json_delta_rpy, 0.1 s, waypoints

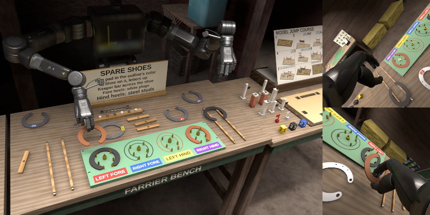R 453 -272 98, 0 0 -100, 100 0 0, 18, tips 15 29 124, 24 60 125, 6 63 125, -10 43 56, -22 42 51. L 521 361 303, 0 0 -100, -94 34 0, 34, tips 15 -22 125, 23 -71 125, 7 -72 126, -10 -40 66, -21 -39 60. Base. Camera 1434 -409 920, -72 37 -59, 40 91 7

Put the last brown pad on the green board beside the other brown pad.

{"right": {"position": {"x": 30.4, "y": 123.3, "z": 0.1}, "rotation": {"roll": 0.1, "pitch": -0.1, "yaw": 0.0}, "grip": 0.03, "thumb": {"thumb_x": 2.0, "thumb_y": 18.9, "thumb_z": -5.9}, "index": {"index_x": -1.6, "index_y": -10.3, "index_z": -3.5}, "middle": {"middle_x": -0.7, "middle_y": -8.4, "middle_z": -3.4}, "ring": {"ring_x": 0.0, "ring_y": 0.1, "ring_z": -0.1}, "little": {"little_x": 0.5, "little_y": -0.3, "little_z": 0.2}}, "left": {"position": {"x": -0.9, "y": -0.3, "z": 0.2}, "thumb": {"thumb_x": -0.3, "thumb_y": 0.3, "thumb_z": 0.0}, "index": {"index_x": 0.0, "index_y": -0.6, "index_z": 0.0}, "middle": {"middle_x": 0.0, "middle_y": -0.5, "middle_z": -0.6}, "ring": {"ring_x": -0.1, "ring_y": -0.1, "ring_z": -0.9}, "little": {"little_x": 0.5, "little_y": -0.1, "little_z": -0.5}}, "base": {"forward": 0.6, "left": -0.6, "turn_left": 0.0}}
